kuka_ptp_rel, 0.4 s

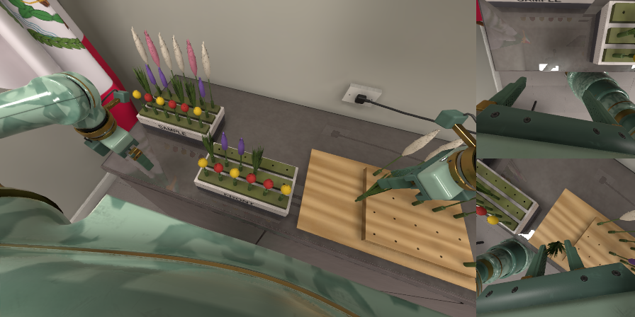R joints 75 73 -78 134 99 -82 37, 380 -246 259, 24 25 -94, 73 -68 1, 34. L joints -36 76 25 139 100 -101 59, 276 373 203, 6 -1 -100, -24 -97 0, 110. Torso joints 384. Base. Camera 114 21 639, 48 16 -86, 31 -95 0

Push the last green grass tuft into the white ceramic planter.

R: PTP_REL {A1 1.53, A2 -18.57, A3 -1.70, A4 -2.22, A5 -0.17, A6 -6.03, A7 3.79}
R: GRIP(29.6)
